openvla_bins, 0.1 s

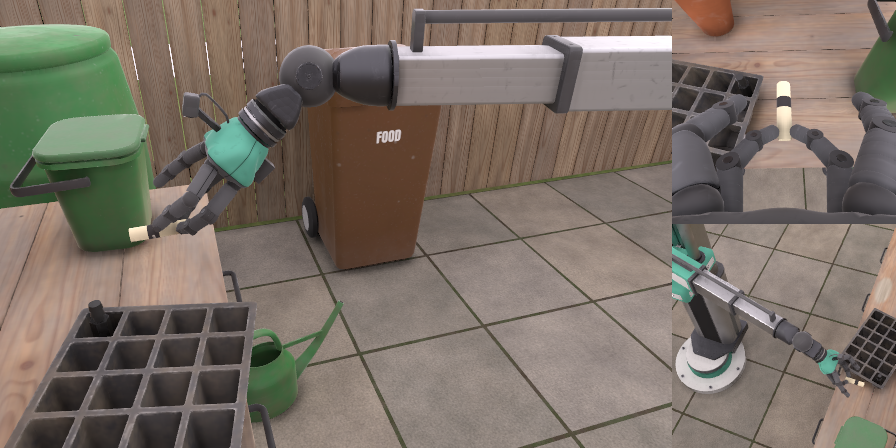R -211 -15 665, -72 67 14, -29 -49 82, 103, tips 18 -44 147, 18 75 145, -18 13 145, -18 -13 145. Camera 471, 0 -86 -51

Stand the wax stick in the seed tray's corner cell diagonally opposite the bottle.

130 129 127 136 120 126 209 128 128 128 128 128 128 128 128 128 128 128 128
